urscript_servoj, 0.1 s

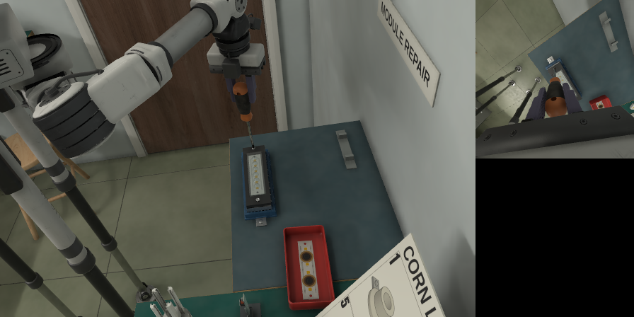R joints 87 109 -79 117 -68 90 -14, 614 -169 210, 0 0 -100, 73 -68 0, 31. Torso joints 672. Camera 358 -880 759, 20 69 -70, 89 -43 -16
servoj([1.5157, 1.9060, -1.3786, 2.0489, -1.1840, 1.5781, -0.2502])
rq_move(182)
set_torso([0.672])

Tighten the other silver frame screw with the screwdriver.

servoj([1.5138, 1.9081, -1.3857, 2.0508, -1.1831, 1.5731, 0.2717])
rq_move(204)
